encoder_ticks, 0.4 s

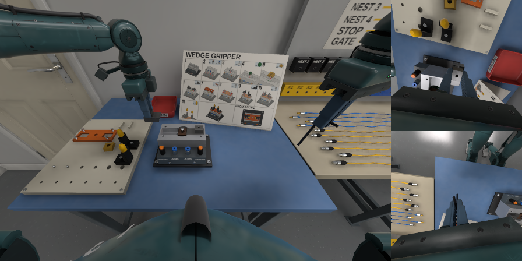R joints 117 67 -81 120 -64 111 -141, 332 -274 1069, 3 1 -100, -36 93 0, 4. L joints 122 35 -114 94 115 -83 -38, 480 161 990, 1 -2 -100, 100 0 1, 22. Torso joints 312. Base. Head 0 43. Camera 112 0 1245, 73 0 -68, 0 -100 0
3375,2805,1128,3419,1325,3313,444,4,3431,2442,754,3112,3362,1099,1621,22,312,0,0,2048,2049,2537

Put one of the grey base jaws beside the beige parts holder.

3375,2806,1128,3419,1325,3313,444,0,3347,2474,722,2960,3318,1120,1444,0,312,0,0,2048,2049,2537
